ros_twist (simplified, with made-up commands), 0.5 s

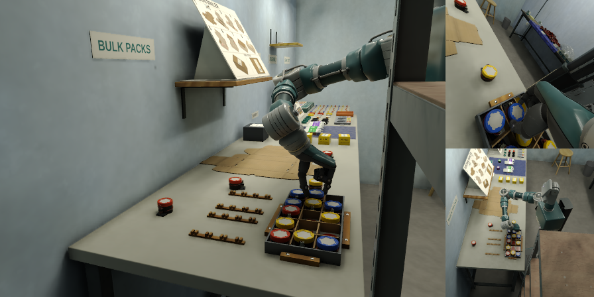R 278 -107 47, -2 0 -100, -94 -33 2, 22, tips 15 21 124, 14 71 125, 6 45 62, -10 43 56, -22 42 51. Base. Camera 427 739 367, 11 -97 -23, -99 -11 -3

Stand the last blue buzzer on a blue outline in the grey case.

twist: {linear: {x: 0.000, y: -0.001, z: -0.011}, angular: {x: 0.00, y: 0.00, z: 0.00}}
gripper: {position: 0.007}
thumb: {thumb_x: -0.003, thumb_y: -0.006, thumb_z: 0.002}
index: {index_x: -0.001, index_y: 0.005, index_z: 0.002}
middle: {middle_x: 0.000, middle_y: 0.000, middle_z: 0.000}
ring: {ring_x: 0.000, ring_y: 0.000, ring_z: 0.000}
little: {little_x: 0.000, little_y: 0.000, little_z: 0.000}
cmd_vel: {linear: {x: 0.000, y: 0.000}, angular: {z: 0.000}}
